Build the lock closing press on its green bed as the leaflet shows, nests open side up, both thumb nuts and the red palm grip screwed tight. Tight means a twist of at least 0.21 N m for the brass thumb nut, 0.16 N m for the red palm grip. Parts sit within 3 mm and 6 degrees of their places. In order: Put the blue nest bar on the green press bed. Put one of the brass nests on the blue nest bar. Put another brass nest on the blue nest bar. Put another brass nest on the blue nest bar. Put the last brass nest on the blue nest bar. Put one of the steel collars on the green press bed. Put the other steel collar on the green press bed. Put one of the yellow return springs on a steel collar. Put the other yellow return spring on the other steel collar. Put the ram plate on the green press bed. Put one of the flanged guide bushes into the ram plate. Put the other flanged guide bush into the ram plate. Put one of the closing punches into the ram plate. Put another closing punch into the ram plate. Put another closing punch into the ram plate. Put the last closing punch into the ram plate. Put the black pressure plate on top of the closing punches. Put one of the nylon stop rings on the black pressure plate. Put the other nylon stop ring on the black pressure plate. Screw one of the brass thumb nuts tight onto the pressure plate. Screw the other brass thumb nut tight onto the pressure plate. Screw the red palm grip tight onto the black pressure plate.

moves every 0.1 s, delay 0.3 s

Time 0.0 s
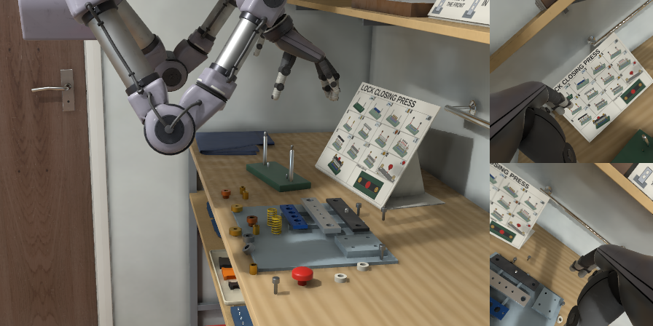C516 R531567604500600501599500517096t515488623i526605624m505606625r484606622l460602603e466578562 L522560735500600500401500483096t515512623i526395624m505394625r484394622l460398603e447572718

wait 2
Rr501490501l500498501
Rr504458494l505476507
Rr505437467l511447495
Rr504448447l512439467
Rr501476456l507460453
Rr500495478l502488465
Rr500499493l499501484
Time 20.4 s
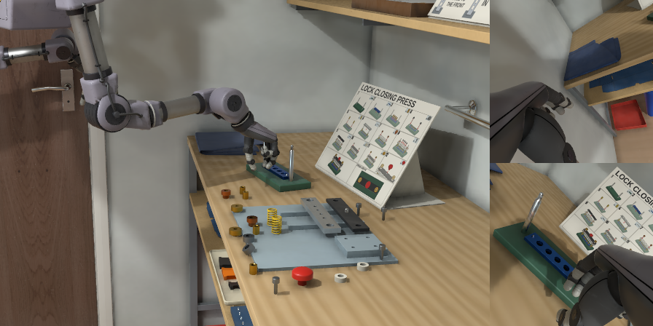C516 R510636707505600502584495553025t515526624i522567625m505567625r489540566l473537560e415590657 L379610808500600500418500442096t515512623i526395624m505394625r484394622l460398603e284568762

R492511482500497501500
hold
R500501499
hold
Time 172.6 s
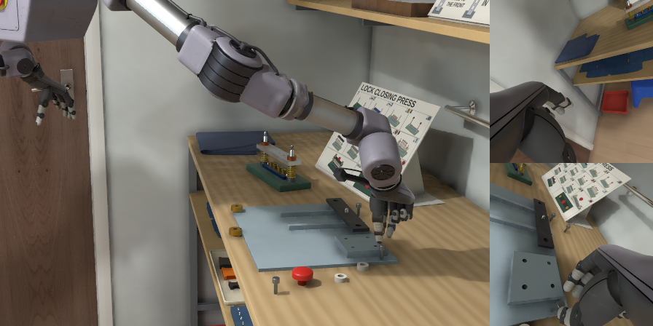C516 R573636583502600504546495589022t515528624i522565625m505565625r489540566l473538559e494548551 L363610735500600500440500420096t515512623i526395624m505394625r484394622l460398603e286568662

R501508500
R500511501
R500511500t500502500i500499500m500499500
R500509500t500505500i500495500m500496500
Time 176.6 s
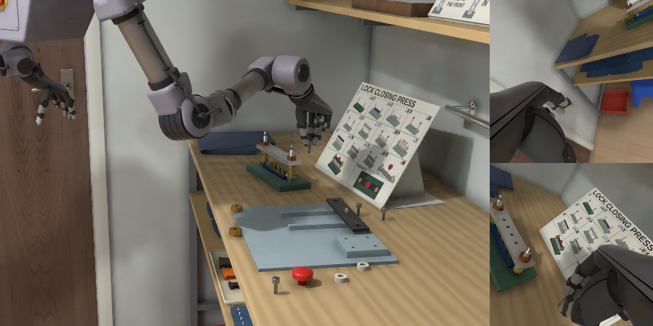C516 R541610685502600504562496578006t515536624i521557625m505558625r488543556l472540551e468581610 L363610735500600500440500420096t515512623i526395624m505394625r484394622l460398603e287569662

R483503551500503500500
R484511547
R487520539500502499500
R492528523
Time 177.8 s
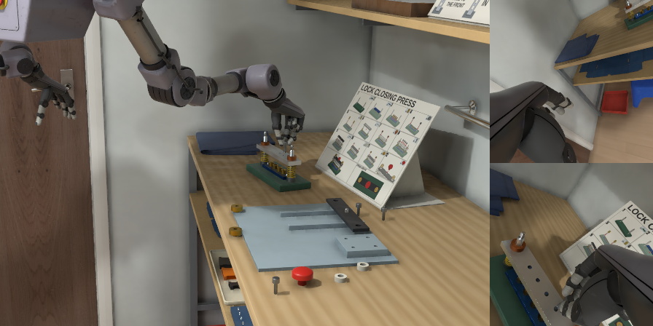C516 R529621724503600503568496573006t515536624i521557625m505558625r488543556l472540551e458570644 L363610735500600500440500420096t515512623i526395624m505394625r484394622l460398603e286568662

R497505500
R499506500
R500506500
R501505500
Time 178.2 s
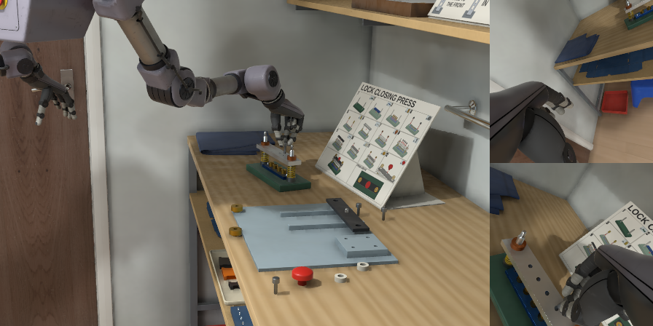C516 R528622724505600502568495573006t515536624i521557625m505558625r488543556l472540551e457570644 L363610735500600500440500420096t515512623i526395624m505394625r484394622l460398603e286568662

R500506500
R500506500
R500505500
R500505500
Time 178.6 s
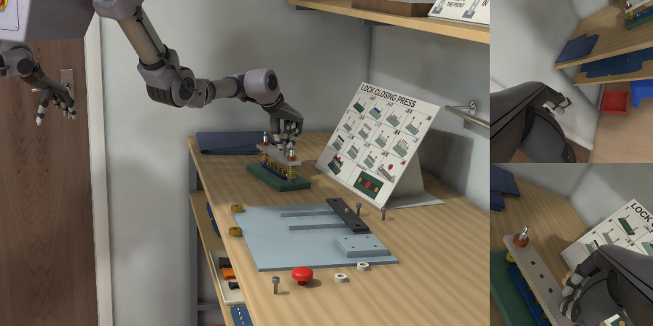C516 R528625724505600502568495573006t515536624i521557625m505558625r488543556l472540551e457570644 L363610735500600500440500420096t515512623i526395624m505394625r484394622l460398603e286568662

R500506500
R500506500
R500504500
Rt501508498i500496499
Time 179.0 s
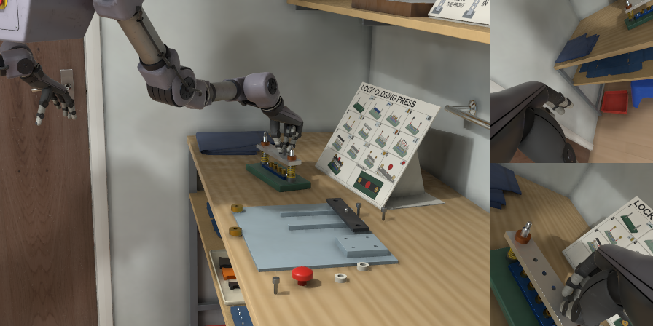C516 R528627724505600502568495573006t515536624i521557625m505558625r488543556l472540551e457570644 L363610735500600500440500420096t515512623i526395624m505394625r484394622l460398603e286568662

R500502500t500504499i500498500m500498499
Rt500500499i500501500m500501500
Rt500499500
Rm500501500
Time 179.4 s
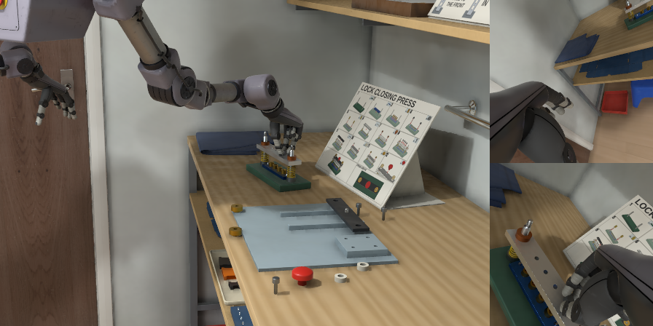C516 R528628724505600502568495573006t515536624i521557625m505558625r488543556l472540551e458569645 L363610735500600500440500420096t515512623i526395624m505394625r484394622l460398603e286568662

Rt500499500i500501500m500501500
Rt500498500i500502500m500502500
Rt500495500i500505500m500504500
Rt500494500
Rt500494501
Rt500495501i500501500
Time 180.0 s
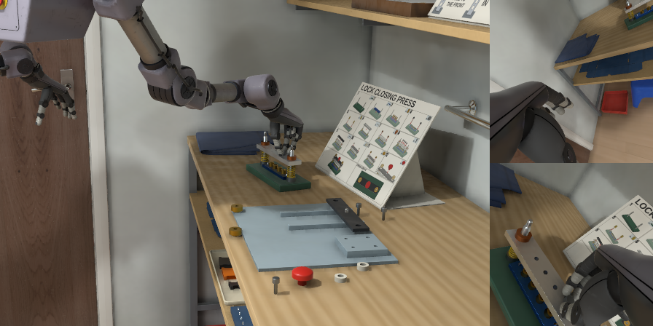C516 R528628724505600502568495573010t515535623i521559625m505561625r488543556l472540551e458569645 L363610735500600500440500420096t515512623i526395624m505394625r484394622l460398603e286568662

hold
Rt500496501
hold
hold
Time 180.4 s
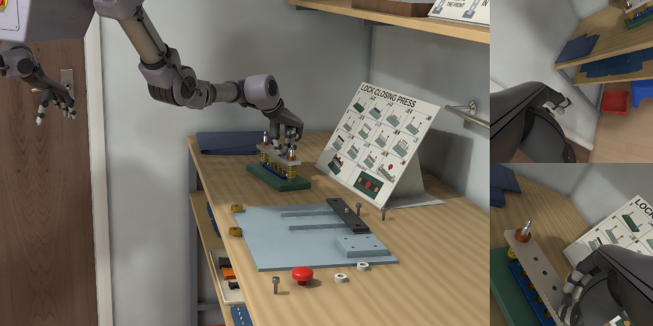C516 R529628724505600502568495573017t515531624i522563625m505564625r488543556l472540551e458569645 L363610735500600500440500420096t515512623i526395624m505394625r484394622l460398603e286568662

hold
R499495499t500495501i500503500m500502500r500499503l500499503
R499487499t500494501r500499505l500499504
R500476500t500498500r500499505l500499504
R500471500t500501500r500499506l500499505
R500473500t500503500r500499505
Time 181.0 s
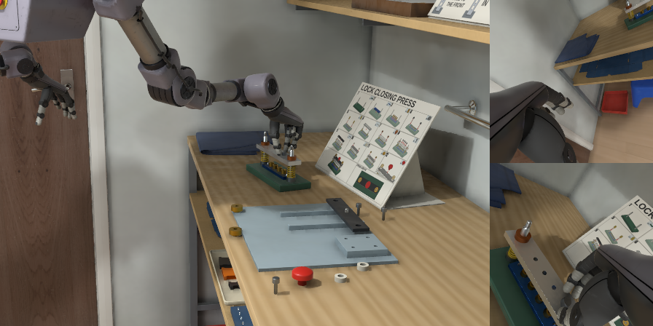C516 R528627724505600502568495573022t515527625i522564625m505564625r488542557l472540552e458570645 L363610735500600500440500420096t515512623i526395624m505394625r484394622l460398603e286568662

R500481500t500502500r500499504l500499504
R500490500r500499503
hold
hold
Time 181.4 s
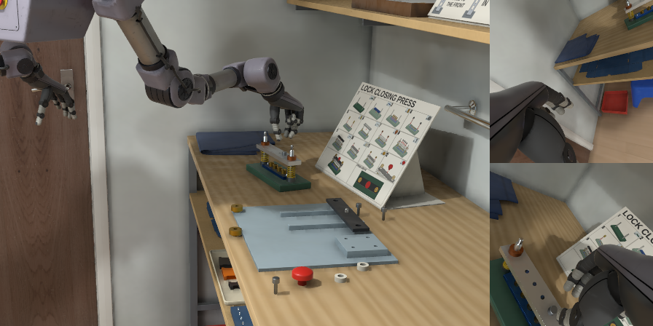C516 R528616724505600502568495573023t515527625i522566625m505565625r489541564l473539557e456570644 L363610735500600500440500420096t515512623i526395624m505394625r484394622l460398603e286568662

B499500499
B492495491
B479487478
R501501496 B466479464
B460476458
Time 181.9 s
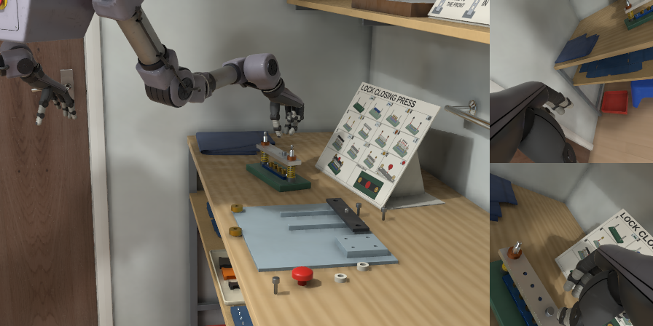C516 R528614724505600502568495573023t515528625i522566625m505565625r489540566l473538559e456570645 L363610735500600500439500421096t515512623i526395624m505394625r484394622l460398603e286568662

B461476459
B470481468
B484490483
hold
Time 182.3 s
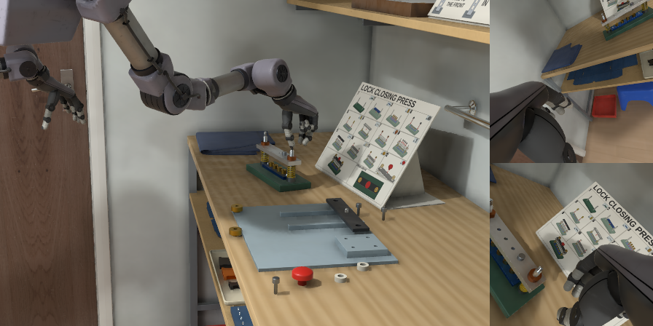C516 R537614691505600501575495566023t515528625i522566625m505565625r489540566l473538559e457570623 L374610719500600500431500427096t515512623i526395624m505394625r484394622l460398603e289569657

hold
hold
hold
hold
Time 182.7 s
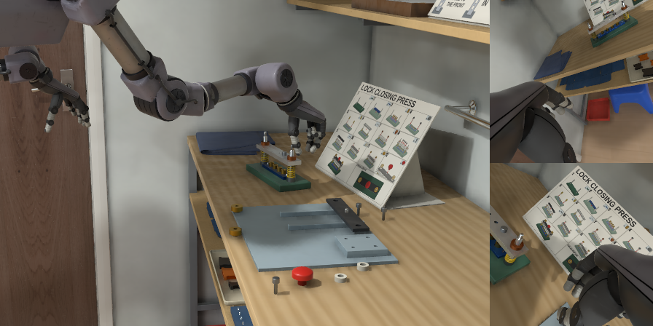C516 R539614677505600502578495562023t515528625i522566625m505565625r489540566l473538559e456570608 L377610712500600500428500431096t515512623i526395624m505394625r484394622l460398603e290569652

hold
R498501488500501500500t500501500
R496502474500502500500
R494504461500503500500
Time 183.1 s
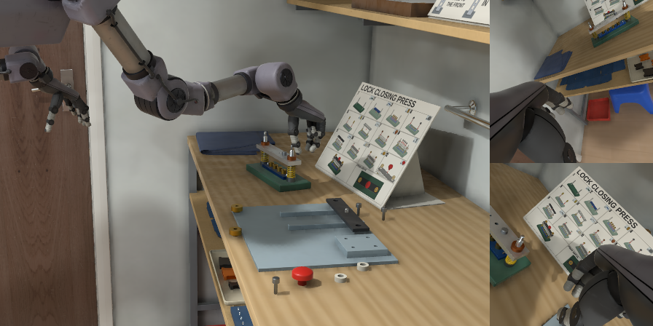C516 R539614677505600501578495562023t515528625i522566625m505565625r489540566l473538559e456570609 L377610712500600500428500430096t515512623i526395624m505394625r484394622l460398603e290568653

R492504454500504501500
R492505448500504501500
R492506447500504500500
R492506447500504500500
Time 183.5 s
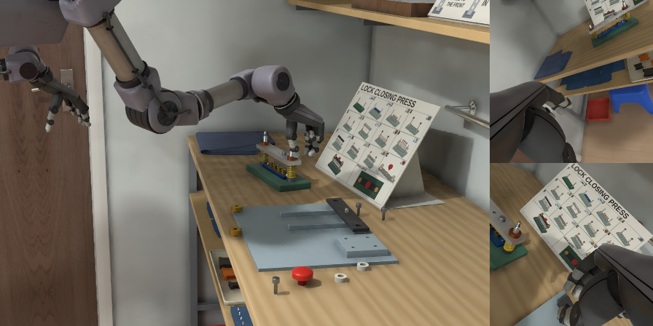C516 R537615665505600501580495559022t515528625i522566625m505565625r489540566l473538559e452576603 L377610712500600500428500430096t515512623i526395624m505394625r484394622l460398603e290568653

R492505448500504501500
R492505448500504501500
R492506448500505501500
R492507448500505501500
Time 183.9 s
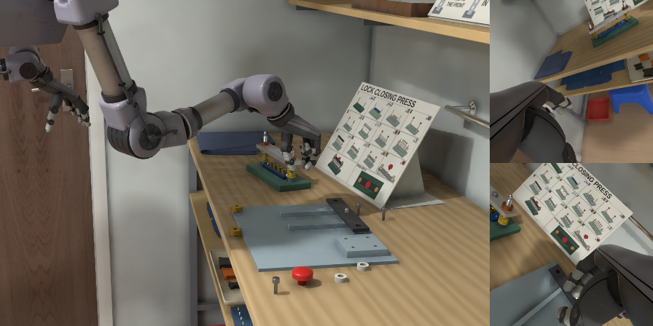C516 R533617643505600502584495555022t515529625i522566625m505565625r489540566l473538559e446585585 L377610712500600500428500431096t515512623i526395624m505394625r484394622l460398603e290568653

R492507448500504500500
R492506447500504500500
R492507449500504501500
R492507449500504501500
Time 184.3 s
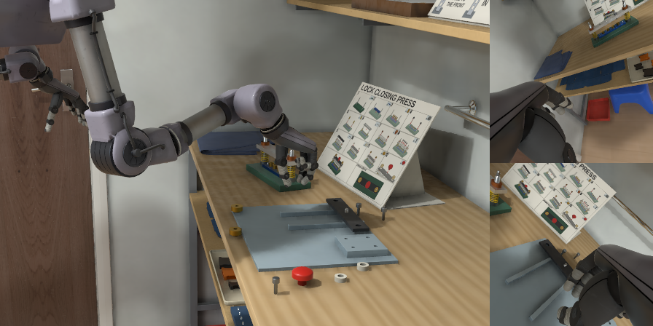C516 R529620620505600502587495549022t515529625i522566625m505565625r489540566l473538559e442589564 L377610712500600500428500431096t515512623i526395624m505394625r484394622l460398603e290568653

R492507448500504500500
R492508448500504500500
R492509448500504500500
R493509448500505500500
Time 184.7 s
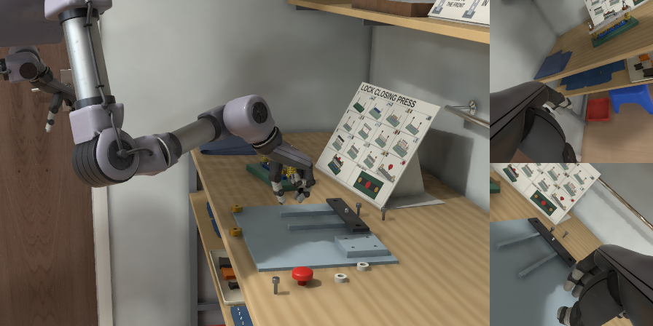C516 R525623598504600502590496544022t515529625i522566625m505565625r489540566l473538559e440585537 L377610712500600500428500431096t515512623i526395624m505394625r484394622l460398603e290568653

R493510449500505500500
R493511450500504500500
R492512449500504500500
R492514450501504500500
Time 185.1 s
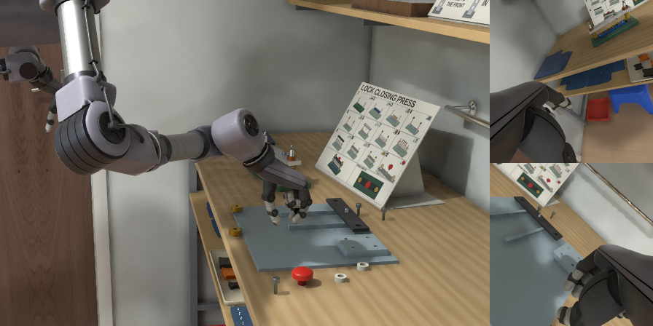C516 R521626576504600501593495537022t515529625i522566625m505565625r489540566l473538559e441570509 L377610712500600500428500431096t515512623i526395624m505394625r484394622l460398603e290568653

R492517454501504501500
R493520463500503501500
R496519476500502500500
R498512489
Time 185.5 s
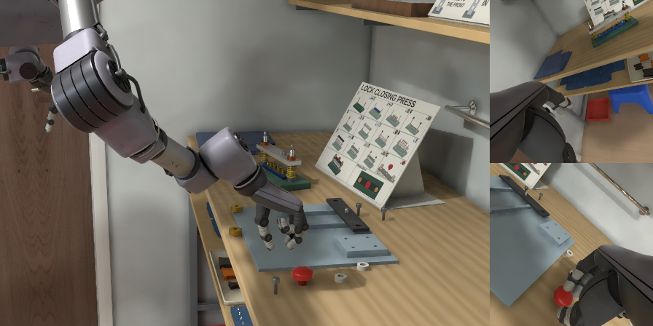C516 R518632555504600502595495532022t515529625i522566625m505565625r489540566l473538559e446549491 L377610712500600500428500431096t515512623i526395624m505394625r484394622l460398603e290568653

R499505496
hold
hold
R500503501
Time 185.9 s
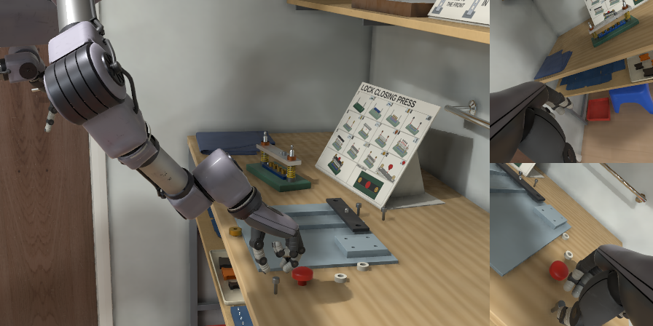C516 R516639546504600502595496530022t515529625i522566625m505565625r489540566l473538559e444545489 L377610712500600500428500430096t515512623i526395624m505394625r484394622l460398603e290568653

R501506501
R500510501
R500511500t500502500i500499500m500498500
R500509500t500505500i500496500m500495500
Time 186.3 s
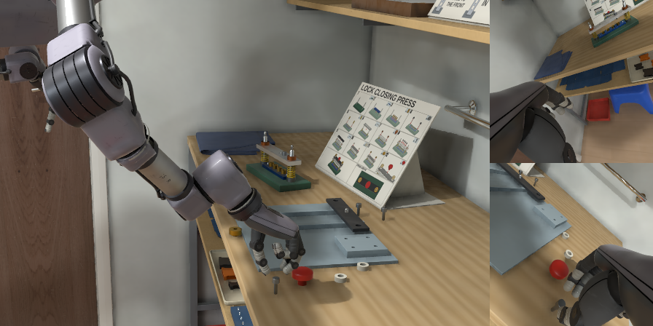C516 R516640546504600502595496530022t515529625i522566625m505565625r489540566l473538559e443546489 L377610712500600500428500430096t515512623i526395624m505394625r484394622l460398603e290568652

R500506500t500505500
R500503500t500505500i500496500m500495500
Rt500505500i500496500m500495500
R500500500t500505500i500496500m500495500
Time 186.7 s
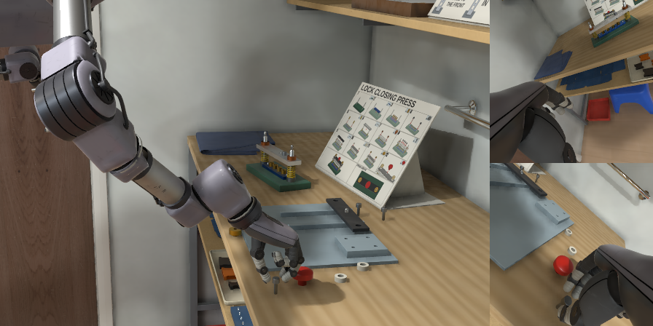C516 R516643546504600502595496530017t515531625i522564625m505562625r489540566l473538559e440552492 L377610712500600500428500430096t515512623i526395624m505394625r484394622l460398603e290569652

Rt500505500i500495500m500495500
Rt500500499i500495500m500500499
Rt500506498i500499499m500498499r500500499
Rt501511497i500498499m500496498r500500498l500500498
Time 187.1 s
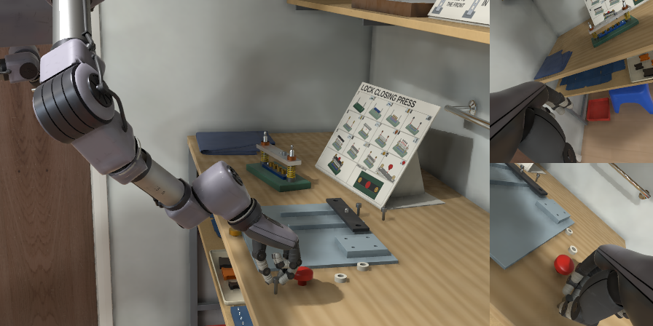C516 R516644546504600502595496530008t515535625i522559625m505558626r489540566l473538559e439553493 L377610712500600500428500430096t515512623i526395624m505394625r484394622l460398603e290568652

Rt501511497r500500497
R500498500i500496499r500500497l500500497
R501488500t501508497r500500497
R501477499m500494497r500500497l500500498
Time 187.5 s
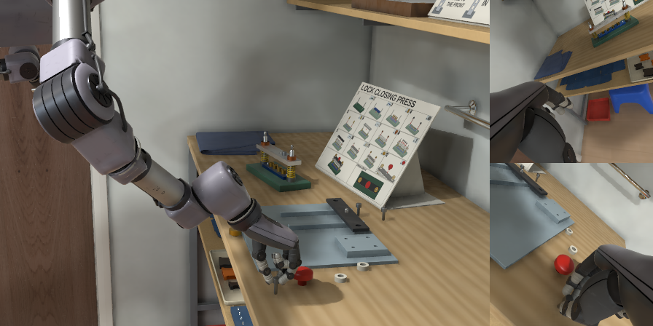C516 R516644546504600502595496530006t515537625i521559625m505558626r489540565l473538558e439553493 L377610712500600500428500430096t515512623i526395624m505394625r484394622l460398603e290568653

R501472499r500500497l500500498
R500474500i500495498r500500497l500500498
R500484501t501510497r500501497l500501498
R500494501t501512497i500495498l500501498
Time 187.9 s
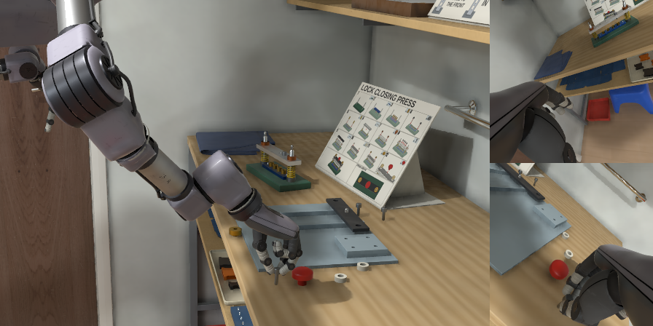C516 R516638546504600502595496530006t515537624i521559626m505557625r489540561l473538556e443546489 L377610712500600500428500431096t515512623i526395624m505394625r484394622l460398603e290568653

R499500501t500510497m500495498r500501498l500501498
Rt500508498i500496499m500496499r500501498l500501498
Rr500501499
Rm500495498r500502499 B501500501
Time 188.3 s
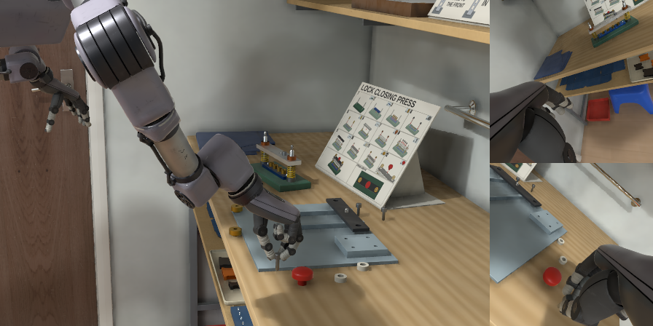C516 R516632546504600502595496530006t515537625i521559625m505557625r488541558l473539553e456532487 L377610712500600500428500430096t515512623i526395624m505394625r484394622l460398603e290568653

B508503510
B519508526
B532513544
B542517558
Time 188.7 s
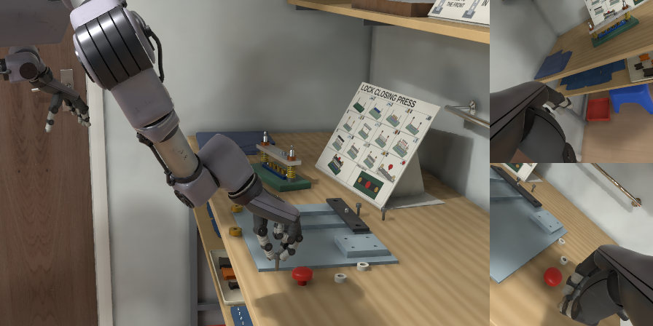C516 R516632547504600502595496530006t515537625i521559625m505557626r488542556l472540551e455532487 L377610712500600500428500430096t515512623i526395624m505394625r484394622l460398603e290568653

B546519563
B545519562
B540517555
B530513542
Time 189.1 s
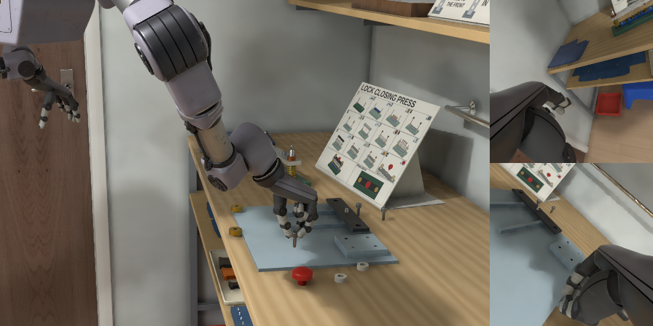C516 R528632581504600502590496543006t515537625i521559625m505557626r488543556l472540551e472533508 L367610726500600500439500421096t515512623i526395624m505394625r484394622l460398603e289568654

B517507525
hold
hold
hold
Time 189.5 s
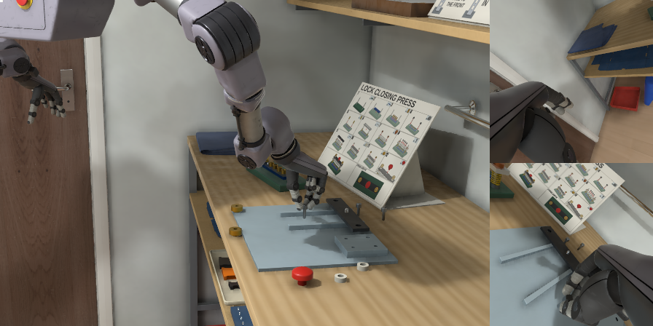C516 R534632619503600503583496556006t515537625i521559625m505557626r488543556l472540551e492532542 L354610739500600500451500413096t515512623i526395624m505394625r484394622l460398603e288568656

hold
hold
hold
R499496512
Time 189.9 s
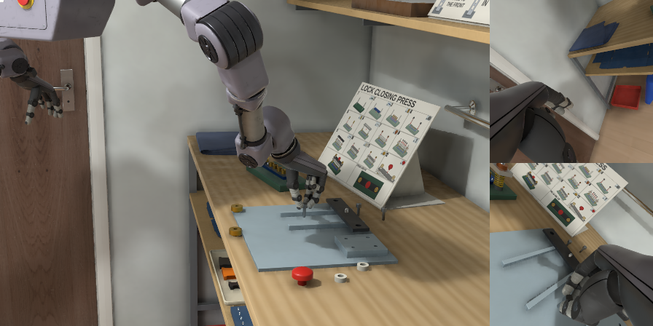C516 R534632619503600503583496556006t515537625i521558625m505557626r488543556l472540551e494532545 L353610738500600500451500413096t515512623i526395624m505394625r484394622l460398603e288568656

R498493525
R496490539500501500500
R495487547
R494486553t501510497
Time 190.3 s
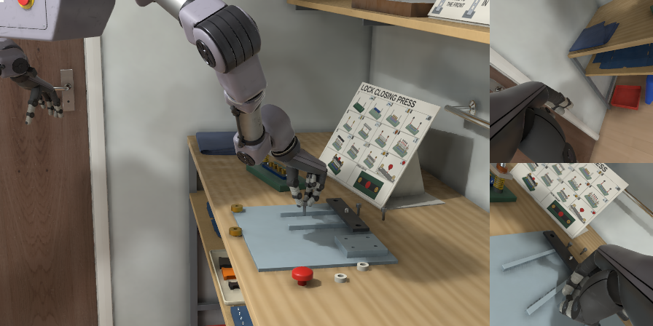C516 R534631623503600503583496556006t515537625i521558625m505557626r488543556l472540551e493534545 L353610738500600500452500413096t515512623i526395624m505394625r484394622l460398603e288568656

R494486554i500495498
R494487553t501511496m500494497
R494487552
R495488552500500500500l500501499
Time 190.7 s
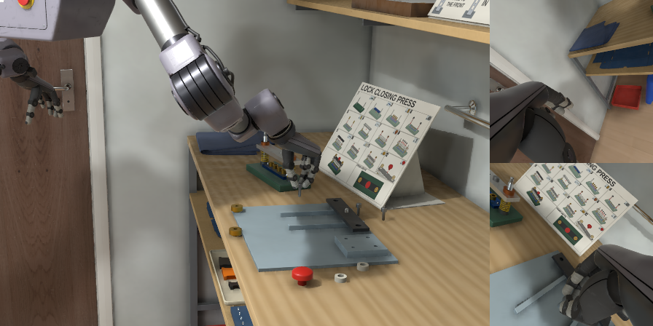C516 R533626643503600503583496555006t515537625i521559625m505557626r488543556l472540551e481556552 L353610738500600500452500413096t515512623i526395624m505394625r484394622l460398603e288569655

R495488552
R495489553
R494489553500501500500
R495490552
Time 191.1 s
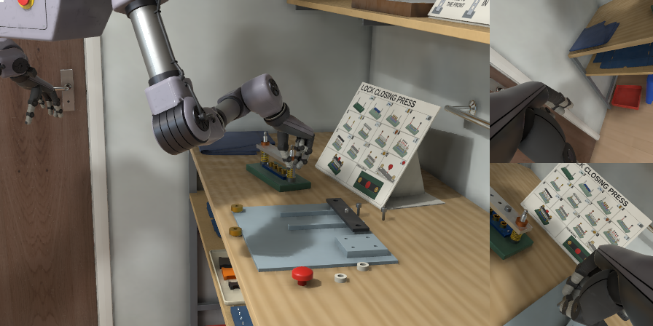C516 R531620665503600503583496555006t515537624i521558625m505557625r488543556l472540551e469579576 L353610738500600500452500413096t515512623i526395624m505394625r484394622l460398603e288569655

R495491553
R495493553
R494494553
R495496553500501499500t501511496
